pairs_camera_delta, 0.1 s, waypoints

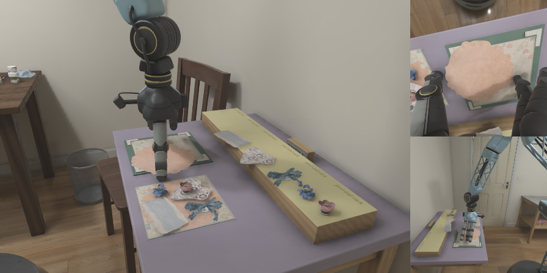R -109 38 748, -2 89 46, -11 -46 88, 152, tips 0 -93 176, 30 125 157, 0 91 178, -30 123 158. Base. Camera 373, 1 -91 -42

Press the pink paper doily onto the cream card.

position x=+0 y=-1 z=+1 rotation rx=+0.2 ry=+0.0 rz=+0.0 thumb thumb_x=+0 thumb_y=+1 thumb_z=+0 index index_x=+0 index_y=+0 index_z=+0 middle middle_x=+0 middle_y=+0 middle_z=+0 ring ring_x=+0 ring_y=+1 ring_z=-1 | base forward=+0 left=+0 turn_left=+0.0
